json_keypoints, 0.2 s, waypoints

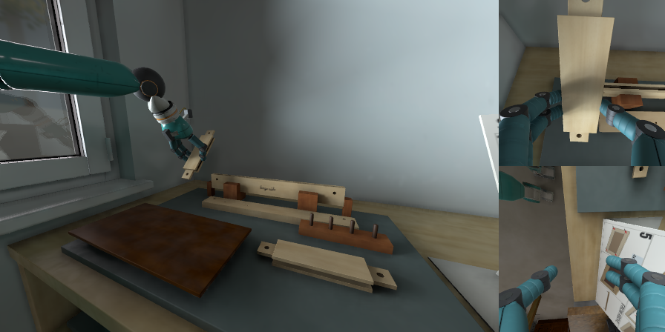R 368 -145 199, 11 -20 -97, 96 28 5, 66, tips 0 -42 146, 12 41 147, -12 41 146. L 510 527 168, 61 17 -78, 24 -97 -2, 44, tips 0 30 145, 12 -31 146, -12 -31 146. Base. Head 37 10. Camera 182 56 236, 79 59 -18, 60 -80 0
{"right": {"points": [354.3, -120.8, 315.8, 326.5, -157.1, 196.9, 408.6, -133.2, 201.2], "thumb": [0.0, -42.1, 145.6], "index": [11.5, 40.6, 146.5], "middle": [-11.5, 40.6, 146.5]}, "left": {"points": [437.5, 507.1, 261.0, 518.0, 496.2, 167.1, 502.6, 558.0, 168.3], "thumb": [0.0, 30.2, 144.8], "index": [11.5, -30.7, 146.5], "middle": [-11.5, -30.5, 146.4]}, "base": [0.0, 0.0, 0.000], "head": [0.647, 0.180]}

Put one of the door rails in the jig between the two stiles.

{"right": {"points": [354.3, -120.8, 315.8, 326.5, -157.2, 196.9, 408.6, -133.3, 201.3], "thumb": [0.0, -41.1, 145.5], "index": [11.5, 40.8, 146.5], "middle": [-11.5, 40.8, 146.5]}, "left": {"points": [435.6, 495.7, 259.8, 528.1, 494.4, 179.5, 516.1, 542.1, 180.0], "thumb": [0.0, 2.7, 135.0], "index": [11.5, -8.0, 139.7], "middle": [-11.5, -7.9, 139.7]}, "base": [-0.1, 0.1, 0.000]}
